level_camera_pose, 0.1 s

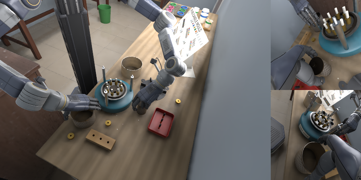R -179 580 336, 0 100 0, 81 0 58, 96, tips 15 -20 118, 21 114 120, 4 114 121, -12 115 117, -28 111 97. L 94 587 398, 0 100 0, 86 0 52, 70, tips 15 -5 124, 24 -89 126, 6 -89 126, -10 -40 66, -21 -39 59. Base. Camera 649, 8 77 63, 100 -10 0
R455645334500600500581500558096t500500500i500500500m500500500r500500500l500500500 L524647349500600500586500552070t500500500i500500500m500500500r500500500l500500500 B500500500

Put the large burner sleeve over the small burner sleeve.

Rt500500499i500499500 L524647349500600500586500552058t500491500i500508500m500508500
